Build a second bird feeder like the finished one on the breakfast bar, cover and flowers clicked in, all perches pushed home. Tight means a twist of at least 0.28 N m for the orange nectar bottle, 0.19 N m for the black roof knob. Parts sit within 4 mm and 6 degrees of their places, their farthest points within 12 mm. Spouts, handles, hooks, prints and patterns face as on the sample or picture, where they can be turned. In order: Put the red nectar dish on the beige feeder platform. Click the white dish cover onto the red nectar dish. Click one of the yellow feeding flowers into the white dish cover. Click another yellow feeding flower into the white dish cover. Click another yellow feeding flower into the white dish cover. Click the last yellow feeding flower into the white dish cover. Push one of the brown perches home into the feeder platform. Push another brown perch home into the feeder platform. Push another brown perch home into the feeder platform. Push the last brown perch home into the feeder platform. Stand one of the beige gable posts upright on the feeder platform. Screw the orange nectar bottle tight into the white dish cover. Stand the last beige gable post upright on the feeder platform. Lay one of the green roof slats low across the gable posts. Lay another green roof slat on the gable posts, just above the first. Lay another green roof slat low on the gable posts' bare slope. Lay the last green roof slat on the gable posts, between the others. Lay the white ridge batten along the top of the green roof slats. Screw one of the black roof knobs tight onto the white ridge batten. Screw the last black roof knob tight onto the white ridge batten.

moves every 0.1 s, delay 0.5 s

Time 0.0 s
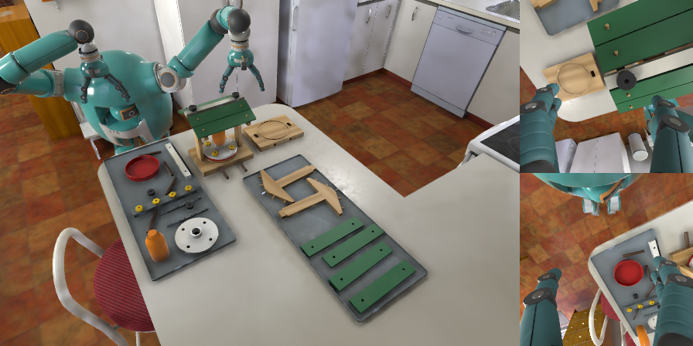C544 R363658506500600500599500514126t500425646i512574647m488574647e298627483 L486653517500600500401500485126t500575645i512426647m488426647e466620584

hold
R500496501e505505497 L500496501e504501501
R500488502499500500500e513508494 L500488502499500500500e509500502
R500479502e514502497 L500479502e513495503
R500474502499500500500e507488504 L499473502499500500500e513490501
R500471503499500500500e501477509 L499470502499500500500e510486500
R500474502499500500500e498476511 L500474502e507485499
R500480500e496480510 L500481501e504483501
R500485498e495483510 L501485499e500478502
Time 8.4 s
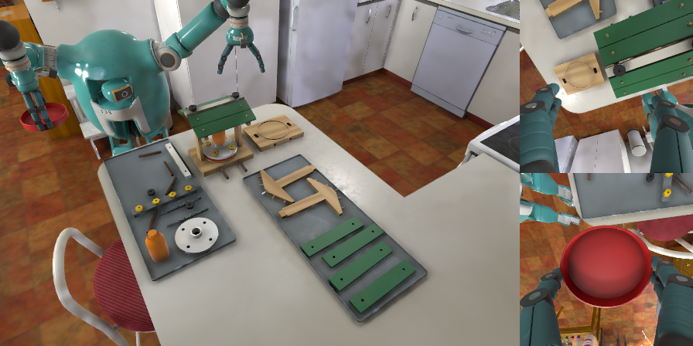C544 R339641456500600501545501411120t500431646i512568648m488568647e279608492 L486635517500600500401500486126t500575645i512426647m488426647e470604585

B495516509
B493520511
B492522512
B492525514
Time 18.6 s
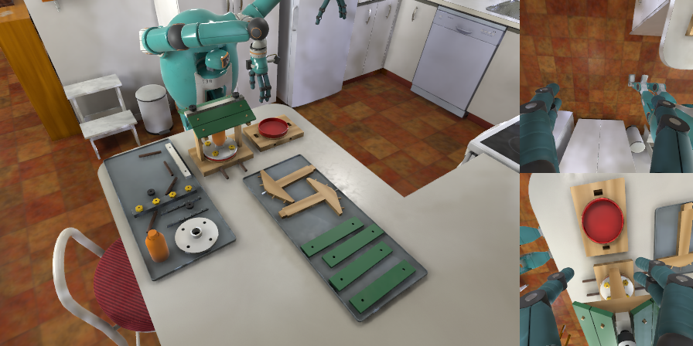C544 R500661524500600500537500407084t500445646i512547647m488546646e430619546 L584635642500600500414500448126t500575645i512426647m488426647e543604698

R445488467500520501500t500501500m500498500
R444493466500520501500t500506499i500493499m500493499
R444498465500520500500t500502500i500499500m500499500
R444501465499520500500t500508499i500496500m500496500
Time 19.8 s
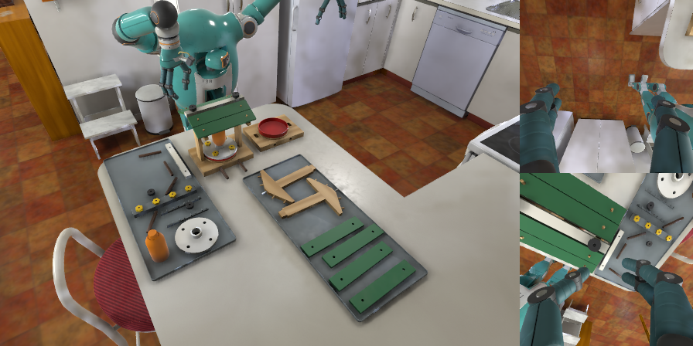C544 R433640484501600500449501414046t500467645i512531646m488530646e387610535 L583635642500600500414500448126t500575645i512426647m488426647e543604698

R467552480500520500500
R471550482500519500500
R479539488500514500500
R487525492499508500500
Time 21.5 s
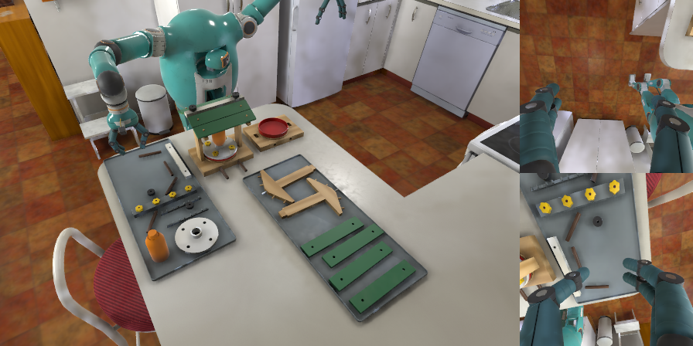C544 R395677459500600499406500465047t500467645i512531646m488532646e368628527 L583635643500600500415500447126t500575645i512426647m488426647e541604697

B535466539
B535466539
B534467537
B531469534
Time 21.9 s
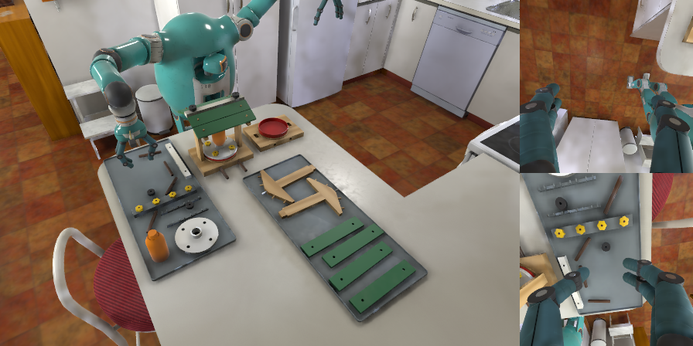C544 R407678442500600500409500458047t500467645i512531646m488532646e375628508 L580635640500600500420500441126t500575645i512426647m488426647e534604692

B528472531
B524477527
R500499501 B519482521
B512487514
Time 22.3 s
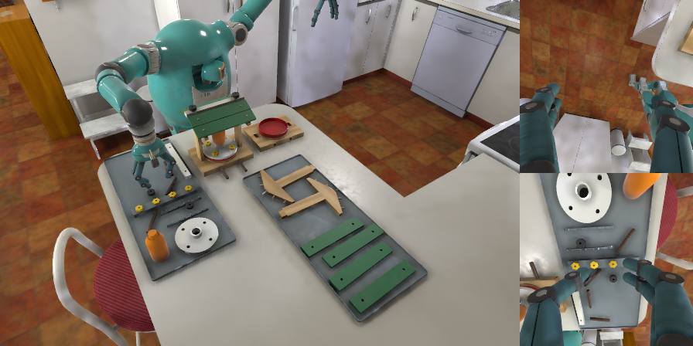C544 R427678420500600500415500448047t500467645i512531646m488532646e387628482 L575635637500600500427500432126t500575645i512426647m488426647e524604683

B506493508
hold
hold
hold
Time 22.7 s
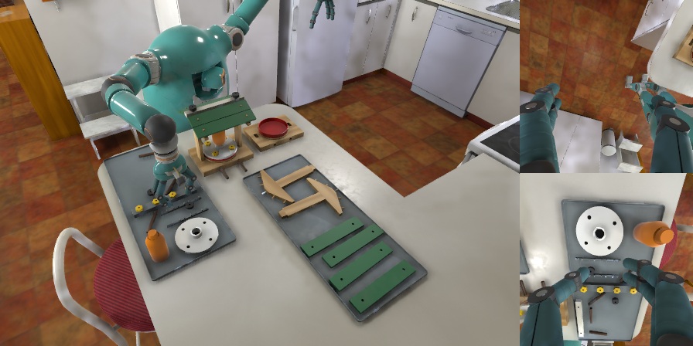C544 R444678403500600500420500440047t500467645i512531646m488532646e399628462 L572635633500600500434500425126t500575645i512426647m488426647e516604675

hold
hold
hold
hold
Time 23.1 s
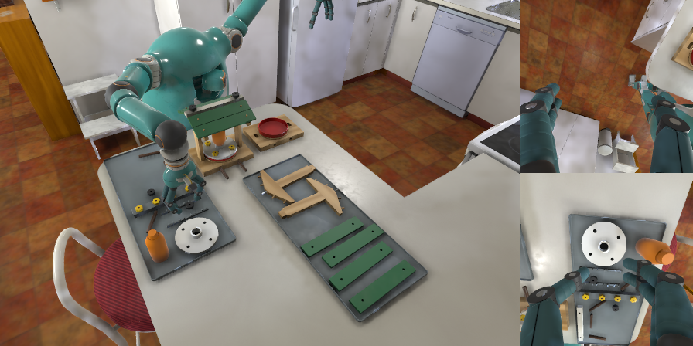C544 R450678399500600500422500438047t500467645i512531646m488532646e403628456 L571635632500600500436500423126t500575645i512426647m488426647e514604672

hold
hold
Re501494502
Re502490503
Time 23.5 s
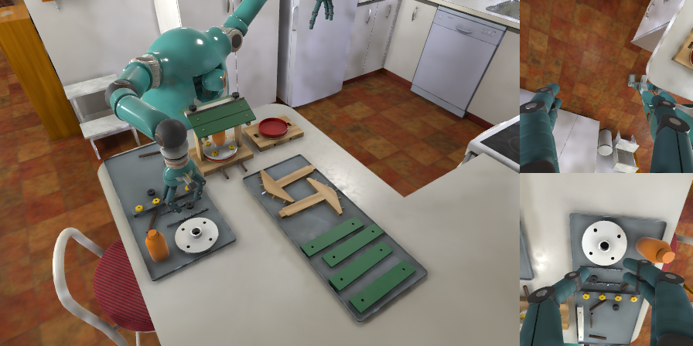C544 R450678400500600500422500438047t500467645i512531646m488532646e403629457 L571635633500600500436500423126t500575645i512426647m488426647e514604673

Re503489504
Re503490503
R500500500e503490503
R499502500e504492502
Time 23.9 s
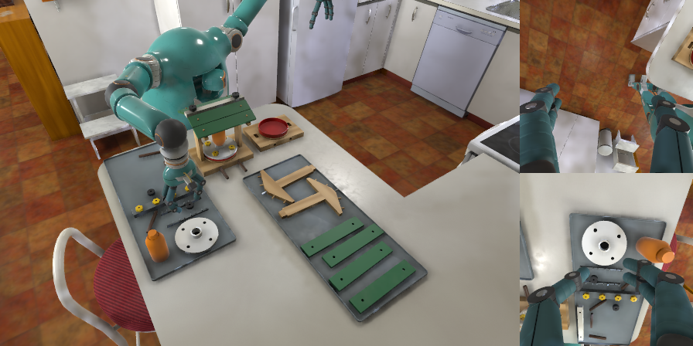C544 R450678400500600500422500438047t500467645i512531646m488532646e403628457 L571635633500600500436500423126t500575645i512426647m488426647e514604673

Re504489504
hold
hold
Re502497501
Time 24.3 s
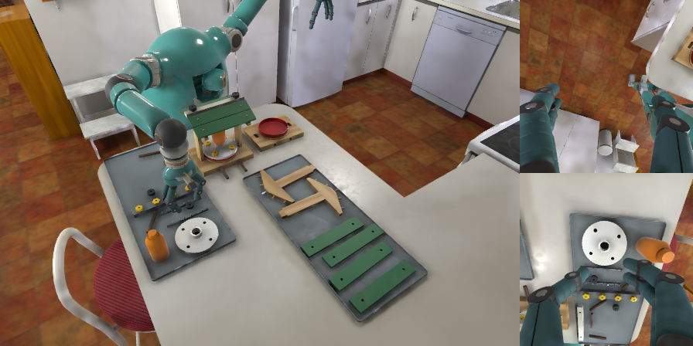C544 R450677400500600500422500438047t500467645i512531646m488532646e404624458 L571635633500600500436500423126t500575645i512426647m488426647e514604673

hold
hold
hold
R500504500
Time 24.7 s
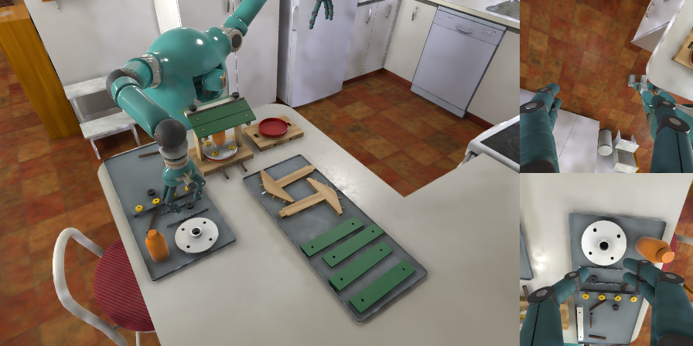C544 R450678400500600500422500438047t500467645i512531646m488532646e405621459 L571635633500600500436500423126t500575645i512426647m488426647e514604673

R501511499
R502526499
R503540499
R503547499
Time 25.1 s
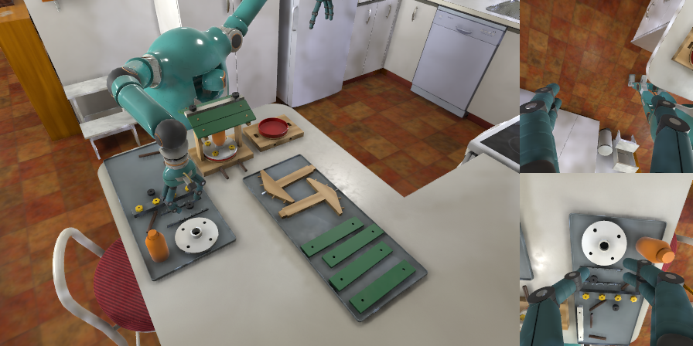C544 R450678400500600500422500438047t500467645i512531646m488532646e406620460 L571635633500600500436500423126t500575645i512426647m488426647e514604673

R503545499501499500500
R503532500
R501517500
R500507500
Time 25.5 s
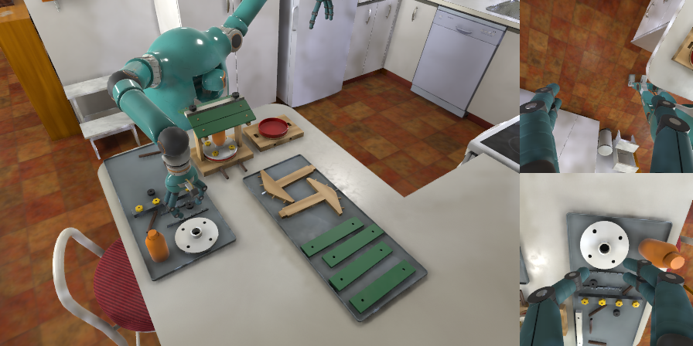C544 R451686399500600500422500438047t500467645i512531646m488532646e406622459 L571635633500600500436500423126t500575645i512426647m488426647e514604673

R500502500
hold
hold
R501505500
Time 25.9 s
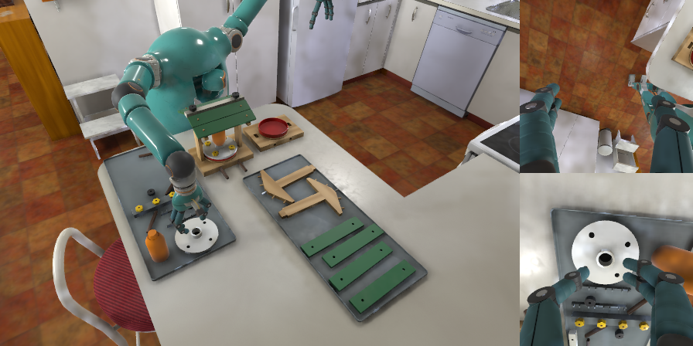C544 R452702399500600501422500437047t500467645i512531646m488532646e407630457 L571635633500600500436500423126t500575645i512426647m488426647e514604673

R502512500499500500500
R502518499
R501520499
R501516500
R501508500
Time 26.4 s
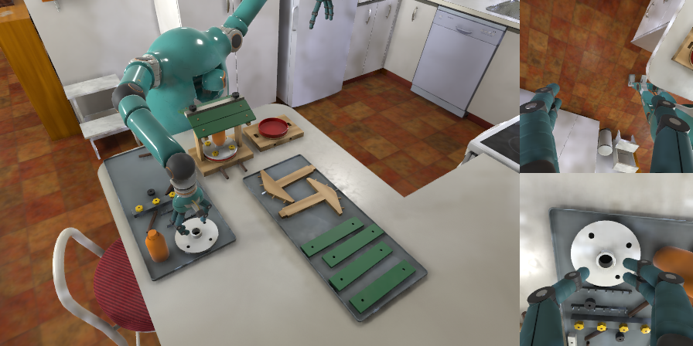C544 R452703399500600501422500437047t500467645i512531646m488532646e407631457 L571635633500600500436500423126t500575645i512426647m488426647e514604673

R501503500
R500501500
hold
hold
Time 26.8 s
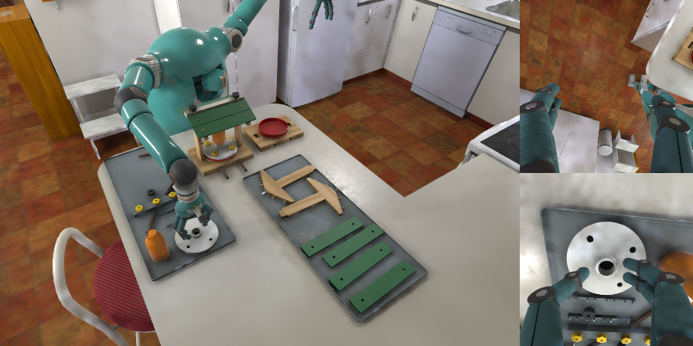C544 R453709399500600500422500437047t500467645i512531646m488532646e408634456 L571635633500600500436500423126t500575645i512426647m488426647e514604673

Rt500508500i500492500m500492500
Rt500512500i500488500m500489500
Rt500512500i500488500m500489500
Rt500504500i500497500m500498500
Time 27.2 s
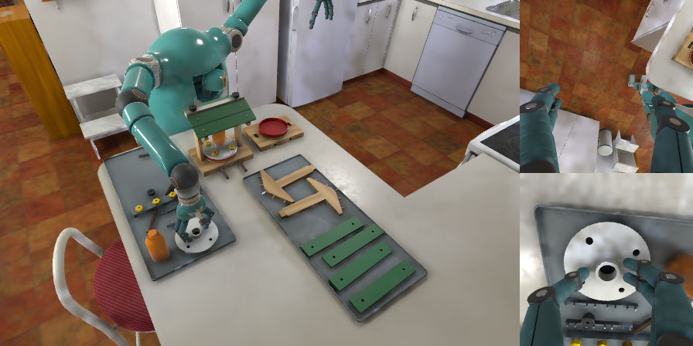C544 R453712399500600500422500437047t500467645i512531646m488532646e409635456 L571635633500600500436500423126t500575645i512426647m488426647e514604673

Rt500512495i500492497m500491497
Rt500522490i500484494m500483494
Rt500525488i500481492m500479492
Rt500525488i500480492m500479492
Rt500526488i500478492m500477492
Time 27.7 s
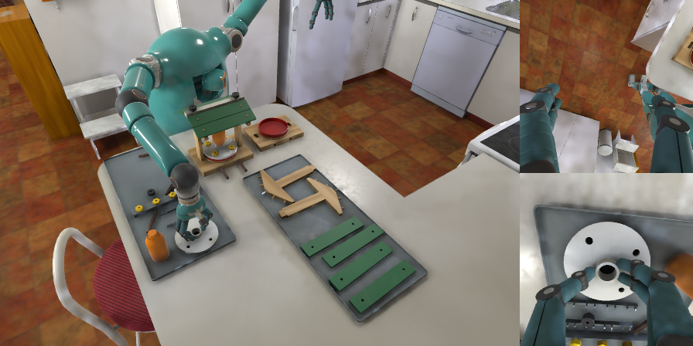C544 R453712399500600500422500437029t500477646i512522647m488523647e409635456 L571635633500600500436500423126t500575645i512426647m488426647e514604673

Rt500527487m500476491
Ri500477491
Rt500528487
hold
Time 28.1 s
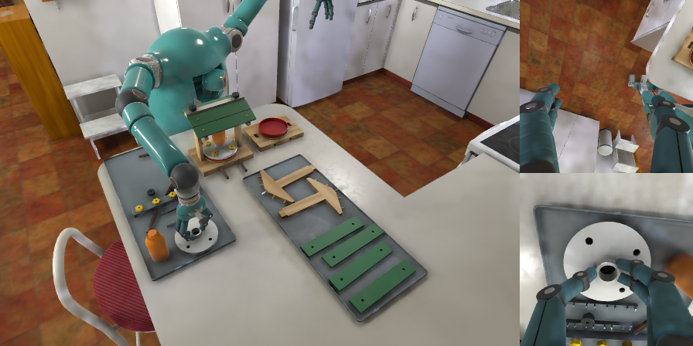C544 R453712399500600500422500437025t500479644i512521646m488522646e409635456 L571635633500600500436500423126t500575645i512426647m488426647e514604673

R500496500
R500489501
R501476503500498500500e498484503
R504461507500495500500
R506449512500491500500
R508442517500488500500
R509440520500487500500
R510438522500486500500
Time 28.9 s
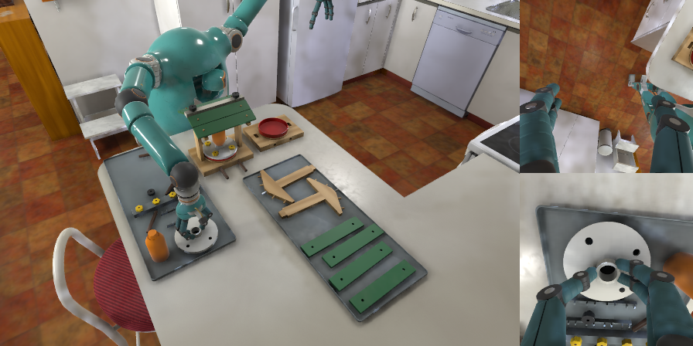C544 R453710399500600500422500437025t500480644i512520646m488522646e408634456 L571635633500600500436500423126t500575645i512426647m488426647e514604673

R511440523500485501500e501473512
R512441524500485501500e505474513
R513446528501485501500t500528486m500475490e506477513
R515450532501485500500e505478513
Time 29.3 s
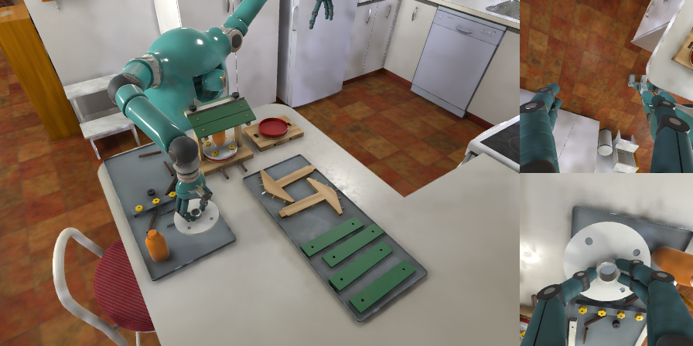C544 R455690404500600499431500428025t500480644i512520646m488522646e405623459 L571635633500600500436500423126t500575645i512426647m488426647e514604673

R518458537500486500500
R521464543500486500500
R523473549500485500500
R526481555501485500500
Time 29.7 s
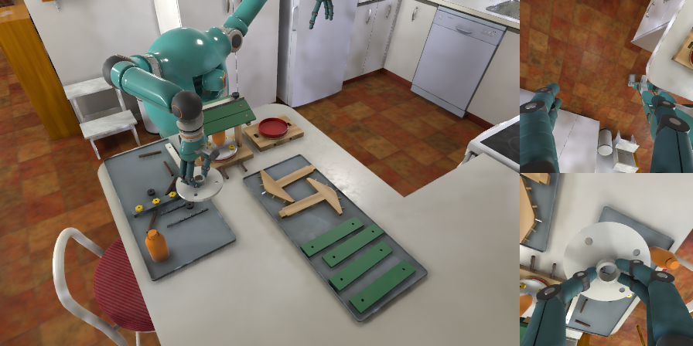C544 R460664414500600499448499415025t500480644i512520646m488522646e405611464 L571635633500600500436500423126t500575645i512426647m488426647e514604672

R527487558501485501500e508485514
R528492559500486500500e511485514
R528495560500486500500e515488513
R528498560501486500500e518491513
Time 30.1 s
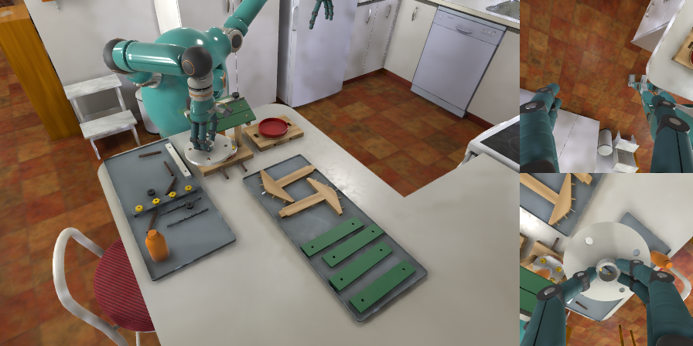C544 R467645429500600499467499405025t500480644i512520646m488522646e406602469 L571635633500600500436500423126t500575645i512426647m488426647e514605673

R528502559501485500500e521492514
R528504559501485500500e523493516
R528507559501485500500e525495517
R527512559501485500500e527497517
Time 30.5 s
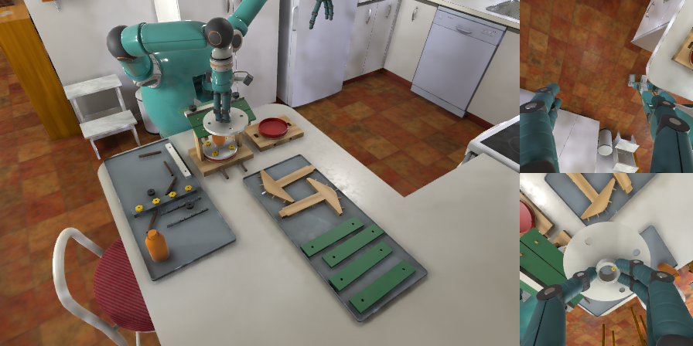C544 R479638454500600499489499401024t500480644i512520646m488522646e409596475 L571635633500600500436500423126t500575645i512426647m488426647e514604673

R527514557500485499500e527498518
R525522553500486499500e529502517
R522534546501486500500e530509512
R520538541501485500500e525511510
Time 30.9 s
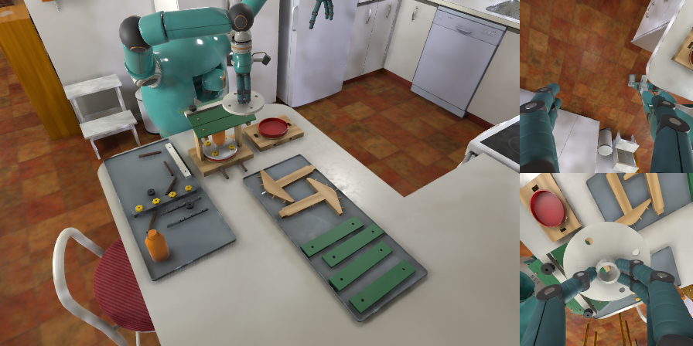C544 R491638479500600499512499401024t500480644i512520646m488522646e418592481 L571635633501600500436500423126t500575645i512426647m488426647e514604673

R517545536500485500500e526513510
R514551533500485500500e525517507
R513555529501485499500e527522505
R512559526501486499500e527525505
